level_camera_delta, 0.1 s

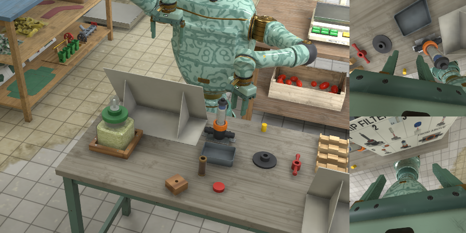R -6 836 1687, 0 100 0, -94 0 35, 110. L 272 998 1426, -1 100 -1, -59 0 81, 43. Base. Camera 2009, 2 59 81, 100 -3 0

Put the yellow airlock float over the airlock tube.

R500500500500500500500 L539526526501500499500 B500500500
